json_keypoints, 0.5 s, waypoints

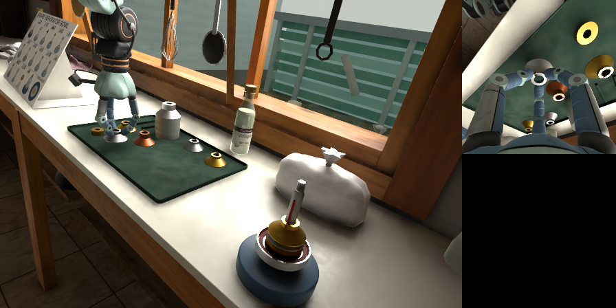R 299 298 55, 0 0 -100, 64 77 0, 23, tips 0 -19 147, 17 10 147, -17 10 146. Base. Camera 326 -442 351, 34 84 -41, 94 -30 16
{"arm": {"points": [299.2, 298.2, 175.2, 285.6, 281.7, 55.2, 312.9, 314.4, 55.2], "thumb": [0.0, -19.2, 146.6], "index": [16.7, 9.5, 146.5], "middle": [-16.8, 9.7, 146.2]}, "base": [0.0, 0.0, 0.000]}

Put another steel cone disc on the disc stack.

{"arm": {"points": [299.9, 295.8, 189.2, 291.6, 285.0, 69.2, 309.2, 306.2, 69.3], "thumb": [0.0, -13.7, 144.5], "index": [9.3, 5.1, 143.0], "middle": [-9.9, 6.2, 143.3]}, "base": [-0.1, 0.0, 0.000]}
